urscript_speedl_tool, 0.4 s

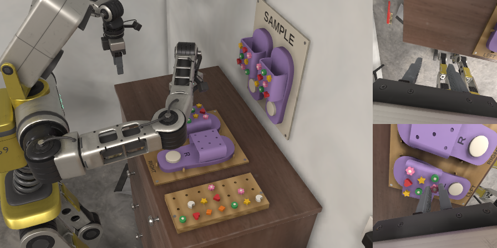R -1 828 1051, 0 100 -1, -65 -1 -76, 17. L -240 780 1236, 0 100 0, 31 0 -95, 56. Base. Camera 920, 0 65 76, 100 0 0

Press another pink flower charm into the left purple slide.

speedl(in_tool([-0.032, -0.028, -0.005, 0.00, -0.01, 0.03]), a=5) # right
rq_move(255) # right
speedl(in_tool([0.000, 0.000, 0.000, 0.00, 0.00, 0.00]), a=5) # left
rq_move(126) # left
set_base([0.000, 0.000, 0.000])
